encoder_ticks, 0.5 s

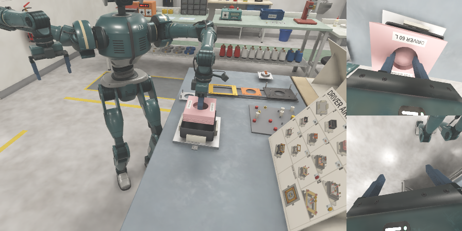R joints 40 115 -20 132 -60 94 -161, 250 -379 235, 0 0 -100, -18 98 0, 110. L joints 101 19 -108 59 -73 83 88, 594 140 118, 0 -2 -100, 77 -64 1, 46. Torso joints 381. Base. Camera 1248 -336 604, -74 39 -56, 46 89 1
2508,3359,1822,3548,1361,3116,220,110,3193,2261,824,2718,1214,2990,3051,46,381,0,0,2048

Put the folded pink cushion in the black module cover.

2510,3359,1820,3548,1361,3115,219,110,3148,2208,822,2635,1205,2969,3024,50,381,0,0,2048
